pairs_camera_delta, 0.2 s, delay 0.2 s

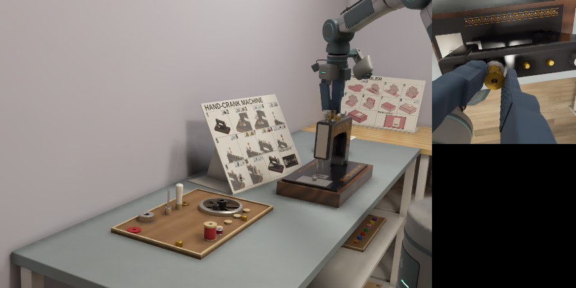R 381 -111 1688, 2 96 28, 79 -18 58, 23. Base. Camera 521, 5 -97 -23

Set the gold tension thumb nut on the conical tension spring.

position x=+1 y=+0 z=+0 rotation rx=-0.1 ry=+0.0 rz=+0.0 grip=+11
